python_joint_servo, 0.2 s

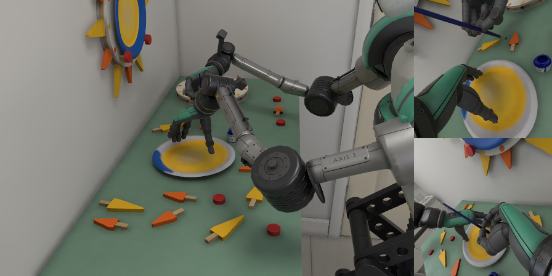R joints 45 30 2 76 93 -90 11, 570 -227 139, -33 85 -41, 94 34 -5, 0, tips 18 38 106, 19 54 108, 7 45 63, -10 43 56, -22 42 51. L joints 74 4 -65 78 40 -72 30, 573 -135 50, 0 -1 -100, -82 57 0, 96, tips 15 12 123, 21 -106 124, 4 -106 125, -13 -107 122, -28 -104 102. Torso joints 190. Base. Camera 331 878 603, 18 -87 -46, -98 -19 -3
right.servo_j([0.786, 0.530, 0.033, 1.322, 1.619, -1.562, 0.200])
right.gripper.move(0.000)
right.move_thumb(0.018, 0.038, 0.106)
right.move_index(0.019, 0.054, 0.108)
right.move_middle(0.007, 0.045, 0.063)
right.move_ring(-0.010, 0.043, 0.056)
right.move_little(-0.022, 0.042, 0.051)
left.servo_j([1.288, 0.072, -1.132, 1.364, 0.698, -1.249, 0.521])
left.gripper.move(0.096)
left.move_thumb(0.015, 0.012, 0.123)
left.move_index(0.021, -0.106, 0.124)
left.move_middle(0.004, -0.106, 0.125)
left.move_ring(-0.013, -0.107, 0.122)
left.move_little(-0.028, -0.104, 0.102)
torso.move(0.190)
base.move(0.000, 0.000, 0.000)

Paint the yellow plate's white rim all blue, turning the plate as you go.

right.servo_j([0.741, 0.516, 0.094, 1.299, 1.749, -1.659, 0.224])
right.move_thumb(0.022, 0.061, 0.090)
right.move_index(0.025, 0.031, 0.087)
